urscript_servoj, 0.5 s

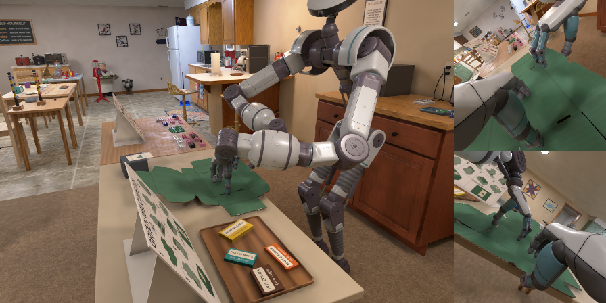R joints 81 28 -104 120 -11 -94 103, 589 44 36, 43 0 -90, 90 -2 43, 52, tips 21 20 153, 30 93 155, 6 93 154. L joints 61 29 -34 81 76 -83 -66, 730 151 23, 1 0 -100, 1 100 0, 100, tips 22 2 154, 30 -118 154, 6 -119 154. Torso joints 476. Base. Camera 1126 1207 586, -35 -87 -35, -93 38 -2
servoj([1.4145, 0.4908, -1.8146, 2.0866, -0.1918, -1.6386, 1.7910]) # right
rq_move(143) # right
set_thumb([0.021, 0.020, 0.153]) # right
set_index([0.030, 0.093, 0.155]) # right
set_middle([0.006, 0.093, 0.154]) # right
servoj([1.0568, 0.5115, -0.6005, 1.4129, 1.3238, -1.4564, -1.1438]) # left
rq_move(40) # left
set_thumb([0.022, 0.002, 0.154]) # left
set_index([0.030, -0.118, 0.154]) # left
set_middle([0.006, -0.119, 0.154]) # left
set_torso([0.476])
set_base([0.000, 0.000, 0.0000])

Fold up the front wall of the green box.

servoj([1.4183, 0.4916, -1.8075, 2.0872, -0.1822, -1.6358, 1.7865]) # right
rq_move(176) # right
set_thumb([0.021, 0.025, 0.153]) # right
set_index([0.030, 0.093, 0.154]) # right
set_middle([0.006, 0.093, 0.155]) # right
servoj([1.0564, 0.5062, -0.6146, 1.3975, 1.3026, -1.4520, -1.1456]) # left
rq_move(41) # left
set_index([0.030, -0.118, 0.155]) # left
set_middle([0.006, -0.118, 0.155]) # left
set_torso([0.475])
set_base([0.000, 0.000, -0.0001])
